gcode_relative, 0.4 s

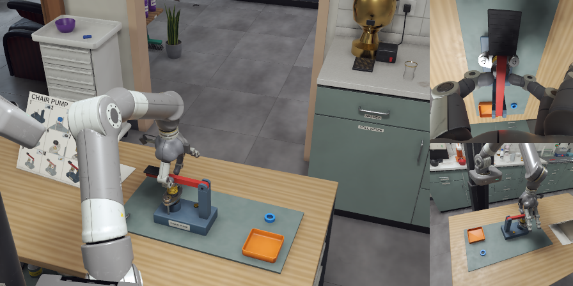R 678 -5 176, 7 -2 -100, 97 -24 7, 25, tips 0 -25 158, 30 124 158, 0 23 160, -30 124 158. Camera -760 -340 1285, 83 11 -55, 13 -99 -1

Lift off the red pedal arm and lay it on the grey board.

G91 G1 X-0.2 Y-0.1 Z-4.0 A0.0 B0.0 C0.0 S13.3
M100 (thumb) 0.0 3.6 0.3
M100 (middle) 0.0 -6.1 0.0
